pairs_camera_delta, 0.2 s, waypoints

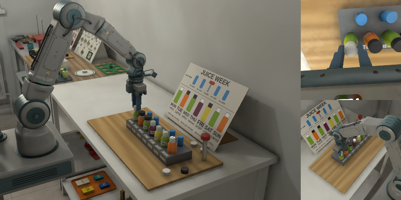R -63 29 1520, 0 92 39, 49 34 -80, 28. Base. Camera 1576, 1 -92 -38

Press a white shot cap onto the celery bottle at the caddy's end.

position x=+0 y=+7 z=+3 rotation rx=-0.2 ry=-0.3 rz=-0.3 grip=-28 | base forward=+0 left=+0 turn_left=+0.0
